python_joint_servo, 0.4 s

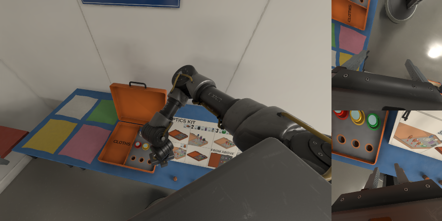R joints 80 8 -126 120 -62 -30 27, 336 -114 130, 7 0 -100, -13 -99 -1, 42. L joints 148 51 -131 139 -70 27 -130, 361 340 475, 0 -1 -100, -87 50 0, 110. Torso joints 918. Base. Head -26 49. Camera 120 -34 811, 59 -29 -75, -43 -90 0
right.servo_j([1.405, 0.131, -2.207, 2.097, -1.087, -0.525, 0.468])
right.gripper.move(0.042)
left.servo_j([2.575, 0.889, -2.283, 2.424, -1.214, 0.477, -2.264])
left.gripper.move(0.110)
torso.move(0.918)
base.move(0.000, 0.000, 0.000)
head.move(-0.450, 0.851)

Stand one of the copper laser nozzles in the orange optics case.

right.servo_j([1.256, 0.206, -2.234, 2.195, -1.135, -0.676, 0.508])
left.servo_j([2.573, 0.890, -2.284, 2.424, -1.214, 0.475, -2.264])
